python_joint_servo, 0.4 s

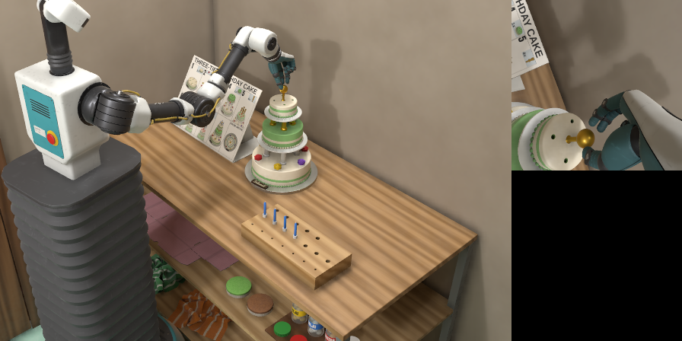R joints 64 2 63 1 -87 -26, 692 -262 380, 8 -26 -96, 94 34 -1, 29, tips 15 25 124, 24 69 125, 6 69 125, -10 40 66, -21 39 59. Torso joints 446. Base. Camera -1005 -1460 1443, 65 50 -57, 61 -79 0
arm.servo_j([1.109, 0.027, 1.105, 0.017, -1.524, -0.452])
arm.gripper.move(0.029)
arm.move_thumb(0.015, 0.025, 0.124)
arm.move_index(0.024, 0.069, 0.125)
arm.move_middle(0.006, 0.069, 0.125)
arm.move_ring(-0.010, 0.040, 0.066)
arm.move_little(-0.021, 0.039, 0.059)
torso.move(0.446)
base.move(0.000, 0.000, 0.000)

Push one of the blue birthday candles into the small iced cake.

arm.servo_j([1.024, 0.033, 1.404, 0.024, -1.739, -0.447])
arm.gripper.move(0.012)
arm.move_thumb(0.016, 0.035, 0.122)
arm.move_index(0.023, 0.063, 0.124)
arm.move_middle(0.006, 0.063, 0.124)
arm.move_ring(-0.010, 0.040, 0.065)
